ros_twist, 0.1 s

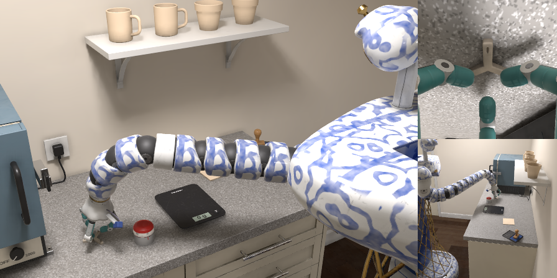R 676 529 31, 28 11 -95, 16 97 16, 30, tips 0 -23 133, 20 11 133, -20 12 133. Camera -514 823 933, 77 -45 -45, -51 -86 0

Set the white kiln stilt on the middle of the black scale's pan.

twist: {linear: {x: 0.000, y: 0.000, z: 0.000}, angular: {x: 0.00, y: 0.00, z: 0.00}}
gripper: {position: 0.030}
thumb: {thumb_x: 0.000, thumb_y: 0.000, thumb_z: 0.000}
index: {index_x: 0.000, index_y: 0.000, index_z: 0.000}
middle: {middle_x: 0.000, middle_y: 0.000, middle_z: 0.000}
